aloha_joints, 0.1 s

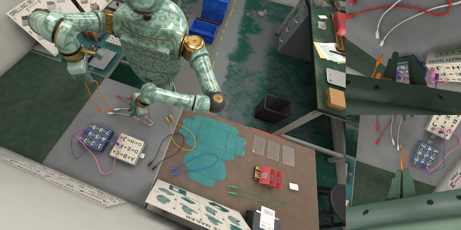R joints 127 18 -80 79 -126 146 65, 485 -74 360, 0 -1 -100, 82 57 -1, 2. L joints 95 42 -89 125 -126 69 -159, 454 45 111, 24 -49 -84, 74 65 -18, 21. Torso joints 257. Base. Camera 760 351 875, -44 -11 -89, -36 93 6
[1.654, 0.735, -1.550, 2.178, -2.203, 1.207, -2.773, 0.19, 2.221, 0.306, -1.396, 1.386, -2.196, 2.542, 1.136, 0.02, 0.257, 0.000, 0.000, 0.000]

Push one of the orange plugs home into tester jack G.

[1.671, 0.697, -1.560, 2.178, -2.267, 1.185, -2.794, 0.19, 2.216, 0.291, -1.414, 1.347, -2.183, 2.504, 1.308, 0.00, 0.257, 0.000, 0.000, 0.000]
